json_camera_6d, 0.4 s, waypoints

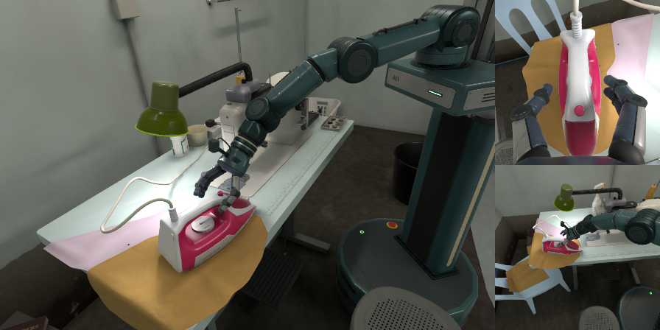R -81 78 673, -52 85 -10, -68 -33 65, 71, tips 0 -42 123, 10 42 124, -10 44 123. Camera 512, -7 -86 -51
{"arm": {"position": [-0.081, 0.078, 0.673], "rotation": [-0.522, -0.407, -0.750, -0.679, -0.334, 0.654], "gripper": 0.071, "thumb": [0.000, -0.042, 0.123], "index": [0.010, 0.042, 0.124], "middle": [-0.010, 0.044, 0.123]}}

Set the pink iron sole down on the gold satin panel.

{"arm": {"position": [-0.065, 0.011, 0.654], "rotation": [-0.523, -0.406, -0.750, -0.679, -0.334, 0.654], "gripper": 0.075, "thumb": [0.000, -0.045, 0.123], "index": [0.010, 0.044, 0.124], "middle": [-0.010, 0.044, 0.123]}}
